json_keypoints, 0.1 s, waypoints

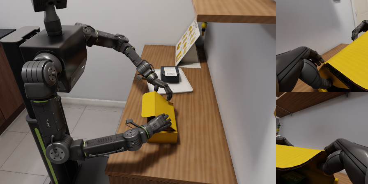R 528 -80 129, 30 82 -49, 74 12 66, 0, tips 10 32 103, 18 44 104, 8 46 105, -9 47 99, -23 58 92. L 522 88 115, 18 -52 -84, -89 28 -36, 45, tips 13 -11 104, 17 -69 105, 3 -69 105, -10 -69 102, -23 -71 91. Base. Camera 526 -858 801, -12 82 -56, 99 13 -2
{"right": {"points": [492.2, -178.5, 187.6, 520.9, -81.5, 122.4, 536.0, -79.0, 135.8], "thumb": [9.9, 31.8, 103.5], "index": [17.7, 44.0, 103.7], "middle": [7.6, 45.5, 105.2], "ring": [-9.0, 46.8, 99.1], "little": [-23.1, 57.8, 91.9]}, "left": {"points": [501.0, 150.1, 215.6, 493.2, 96.8, 103.5, 551.3, 78.8, 127.0], "thumb": [13.0, -11.0, 104.4], "index": [17.5, -68.8, 105.4], "middle": [3.4, -68.9, 105.1], "ring": [-10.2, -69.1, 102.3], "little": [-23.0, -70.9, 91.3]}, "base": [0.0, 0.0, 0.000]}

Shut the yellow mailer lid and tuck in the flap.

{"right": {"points": [482.4, -177.1, 176.7, 516.1, -79.7, 114.5, 529.9, -77.4, 128.8], "thumb": [14.0, 64.1, 85.4], "index": [15.9, 23.6, 91.8], "middle": [4.6, 30.5, 97.2], "ring": [-9.0, 43.8, 97.9], "little": [-23.1, 55.8, 91.9]}, "left": {"points": [493.6, 148.9, 208.0, 492.1, 96.9, 95.3, 547.8, 79.8, 120.3], "thumb": [15.6, -13.7, 104.4], "middle": [3.2, -69.0, 105.0], "ring": [-10.2, -69.2, 102.3], "little": [-23.1, -71.1, 91.3]}, "base": [0.0, 0.1, 0.000]}
